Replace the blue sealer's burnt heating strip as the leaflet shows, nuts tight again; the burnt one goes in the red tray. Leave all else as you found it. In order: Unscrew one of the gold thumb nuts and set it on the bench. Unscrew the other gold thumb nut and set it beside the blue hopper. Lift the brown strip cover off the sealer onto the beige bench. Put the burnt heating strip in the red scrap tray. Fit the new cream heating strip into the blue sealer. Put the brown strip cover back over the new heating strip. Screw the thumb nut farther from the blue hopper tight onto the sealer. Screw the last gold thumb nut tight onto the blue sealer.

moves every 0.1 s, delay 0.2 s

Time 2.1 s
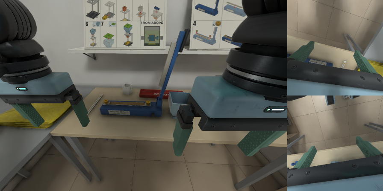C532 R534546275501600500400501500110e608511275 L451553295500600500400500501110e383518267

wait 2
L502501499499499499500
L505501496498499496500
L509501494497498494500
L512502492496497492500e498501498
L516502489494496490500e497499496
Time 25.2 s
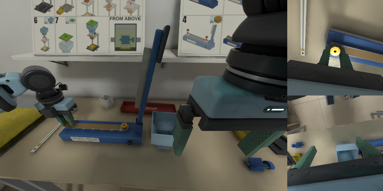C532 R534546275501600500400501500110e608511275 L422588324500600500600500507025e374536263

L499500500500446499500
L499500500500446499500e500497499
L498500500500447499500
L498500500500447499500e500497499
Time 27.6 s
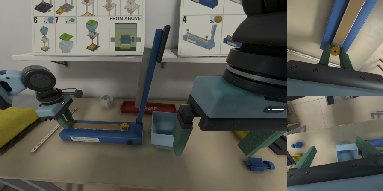C532 R534546275501600500400501500110e608511275 L422588324499600500520500402025e375529263

L499500500500493500510
L499500500500521500500
L500500500500543500500e499501499
L500500500500551500500
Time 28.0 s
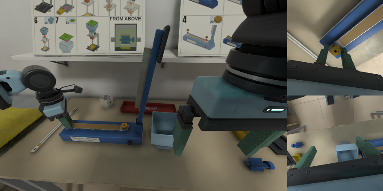C532 R534546275501600500400501500110e608511275 L422588324499600500549500413035e375528263

L501499500501553500500
L500500500500553500500e499501499
L500500500500553501500
L500500500501552501500
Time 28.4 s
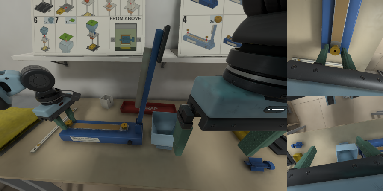C532 R534546275501600500400501500110e608511275 L422587324500600500484500401035e375530262

L500501500500552501500
L500500500500553501500e500500500
L500500500500553500500
L500500500500553501500
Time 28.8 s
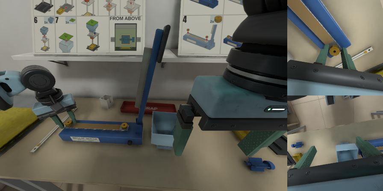C532 R534546275501600500400501500110e608511275 L422588324500600500413500452035e375531263

L500500500500553501500e500503501
L500500500500552500500
L500500500500552500500e499501499
L500500500500553501500
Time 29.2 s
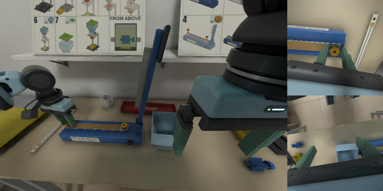C532 R534546275501600500400501500110e608511275 L422587324500600500405500530035e375532263

L500500500501553501500
L500501500501552501500e499502499
L500500500500552501500
L500499500500553501500
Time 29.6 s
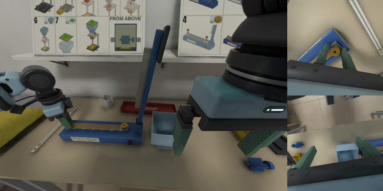C532 R534546275501600500400501500110e608511275 L422588324500600500456500590035e374534263

L500500500500553500500e499501499
L500500500500553500500
L500500500501552501500
L500501500501552501500e500501500
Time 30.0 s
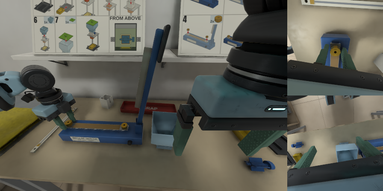C532 R534546275501600500400501500110e608511275 L422587324500600500534500594035e374534263

L500500500500553501500
L500499500500553501500
L500500500500553500500e500502500
L500501500500553500500
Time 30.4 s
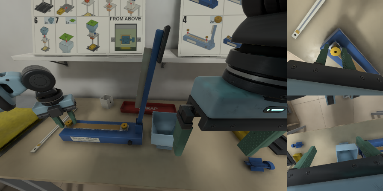C532 R534546275501600500400501500110e608511275 L422588324500600500592500540035e374535263

L500500500501549501500
L500500500500530500500
L500500500500510500500
hold
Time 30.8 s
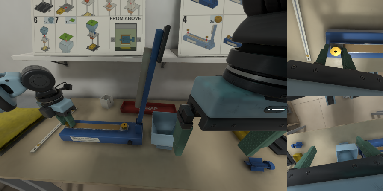C532 R534546275501600500400501500110e608511275 L422587324500600500595500468035e374536263

L500500500500499500465
hold
L500500500500500500500
hold
